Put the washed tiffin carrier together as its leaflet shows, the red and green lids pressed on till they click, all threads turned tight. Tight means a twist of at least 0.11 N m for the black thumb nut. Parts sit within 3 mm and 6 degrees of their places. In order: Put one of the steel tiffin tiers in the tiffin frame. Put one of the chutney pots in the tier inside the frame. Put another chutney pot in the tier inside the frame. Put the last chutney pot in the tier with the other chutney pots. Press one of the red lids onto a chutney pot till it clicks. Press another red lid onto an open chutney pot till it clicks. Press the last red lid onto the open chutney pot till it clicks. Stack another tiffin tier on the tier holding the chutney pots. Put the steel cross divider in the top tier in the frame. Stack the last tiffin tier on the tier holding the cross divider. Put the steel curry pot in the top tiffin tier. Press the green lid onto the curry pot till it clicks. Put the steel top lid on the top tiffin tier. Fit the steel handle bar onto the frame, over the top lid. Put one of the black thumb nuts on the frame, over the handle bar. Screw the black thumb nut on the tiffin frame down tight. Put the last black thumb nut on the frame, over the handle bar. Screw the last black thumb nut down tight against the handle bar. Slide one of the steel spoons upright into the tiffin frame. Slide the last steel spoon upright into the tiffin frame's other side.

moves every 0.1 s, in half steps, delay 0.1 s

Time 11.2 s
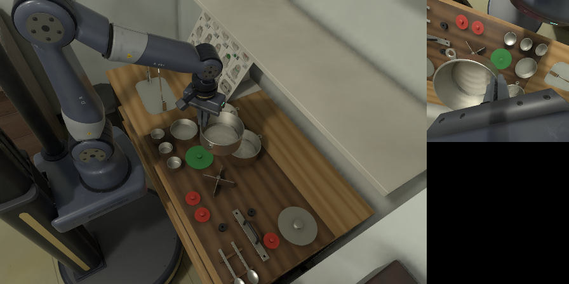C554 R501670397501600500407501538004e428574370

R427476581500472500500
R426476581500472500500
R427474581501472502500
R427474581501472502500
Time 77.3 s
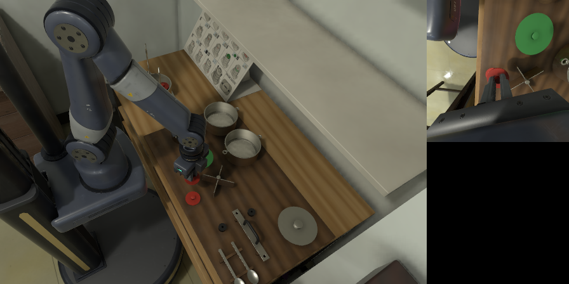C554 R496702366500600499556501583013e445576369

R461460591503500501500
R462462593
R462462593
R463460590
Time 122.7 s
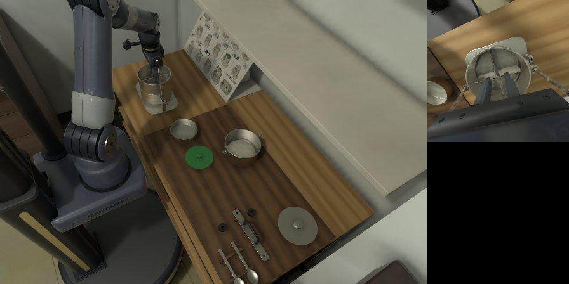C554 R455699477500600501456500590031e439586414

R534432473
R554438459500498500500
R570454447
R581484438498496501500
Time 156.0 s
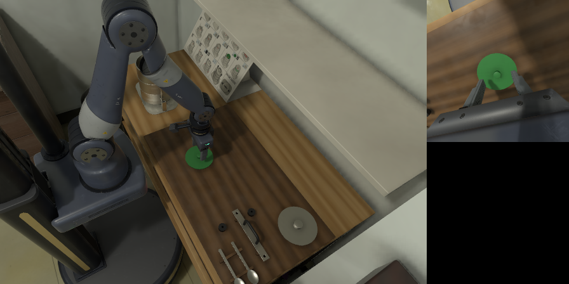C554 R503716397500600500456500590060e464583383

R501508497
R501518497
R501524497
R500526500
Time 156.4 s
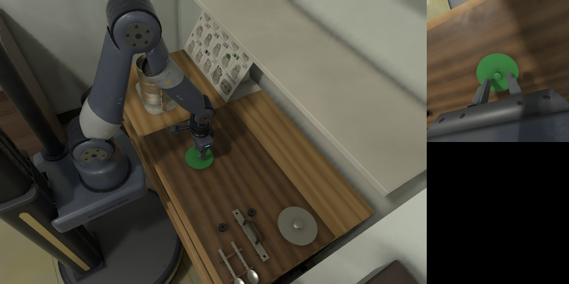C554 R503719396500600500456500590034e466584383

R500522500
R500516500
R499508498
hold
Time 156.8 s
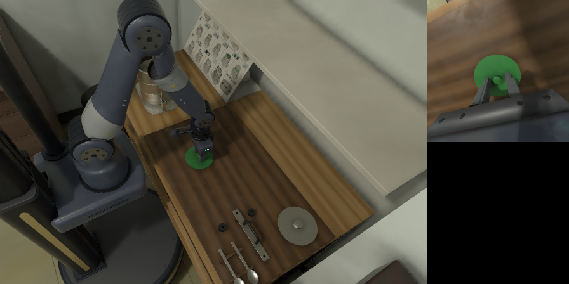C554 R503723397500600500456500590034e471586385

hold
hold
R500500500500500500466
hold
hold
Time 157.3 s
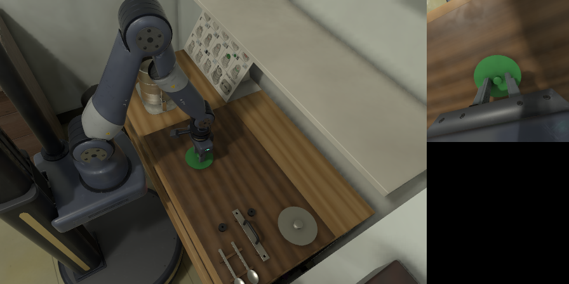C554 R503724396500600500456500590029e471587385

hold
hold
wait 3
R496482502
R494464507
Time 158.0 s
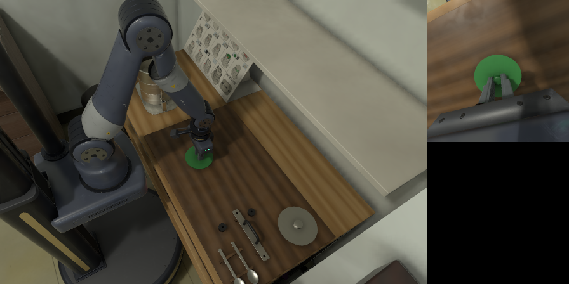C554 R503724397500600500456500590017e472587385

R486448522
R479436534
R470424545
R468420550
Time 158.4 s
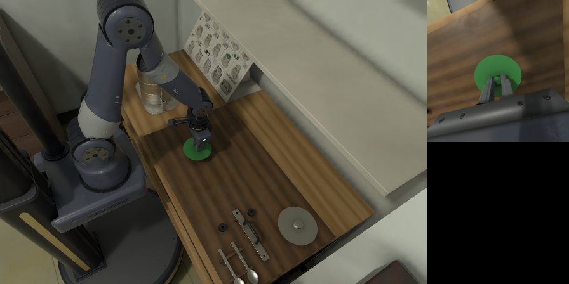C554 R500713401500600500456500590017e460581384

R467420553503500501500
R466420554
R463422557
R461426563
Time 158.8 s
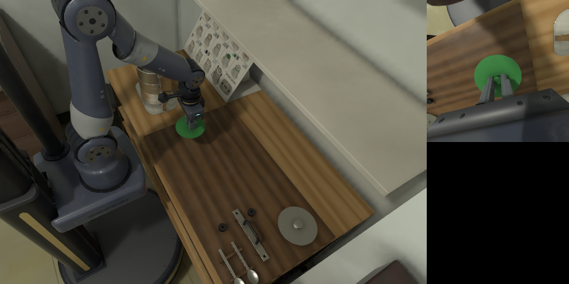C554 R493695413500600500456500590017e443576380

R461436567
R457442573
R453452578
R450458581
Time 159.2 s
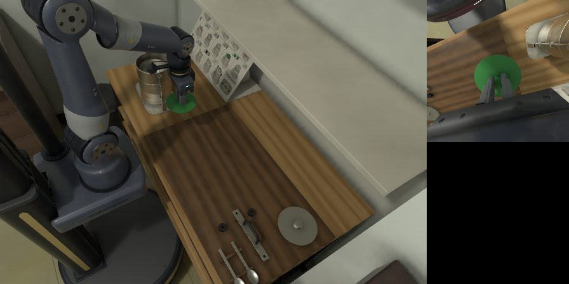C554 R484681428501600500456500590017e435574377

R450462581
R451464583
R452466580
R451466583
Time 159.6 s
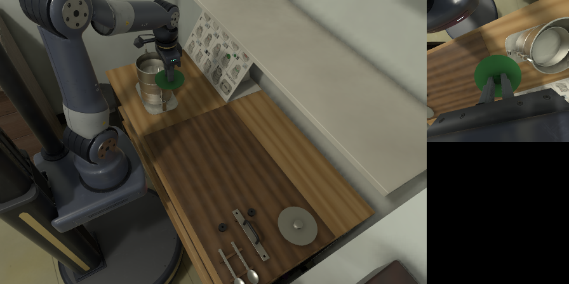C554 R473672446501600500456500590017e434575380

R450464586501500502500
R449466584
R449478584
R453498578
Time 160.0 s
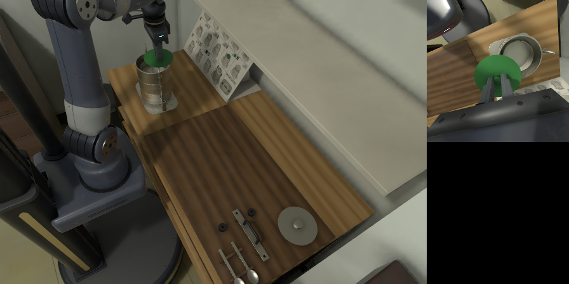C554 R462664465501600500456500590017e435576389

R467538557
R485572529
R495576509
R500564500
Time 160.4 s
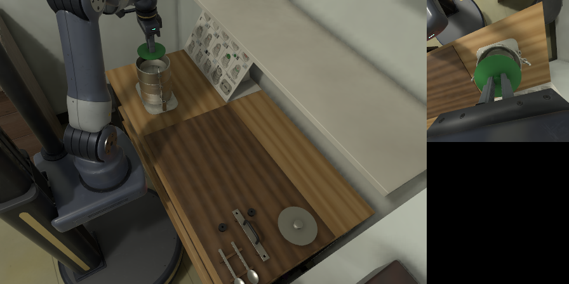C554 R455671477500600500456500590017e436580401

R501548497
R501534497
R500518496
hold
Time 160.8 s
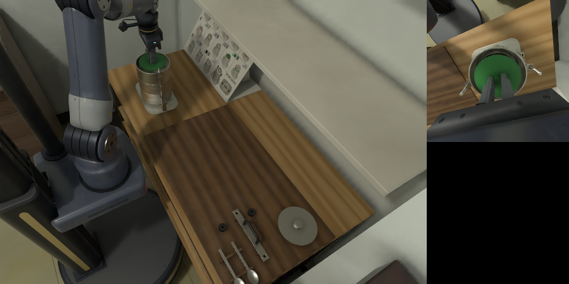C554 R455684478500600500456500590017e437582406

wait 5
R501498497
hold
hold
R501510497
R501520497
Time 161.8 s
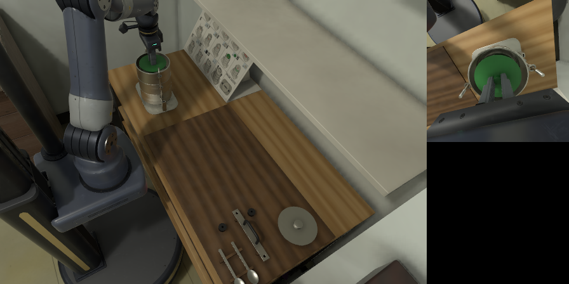C554 R455684477500600500456500590017e437582405

R502520499
R502516499
R501514497
R501514497
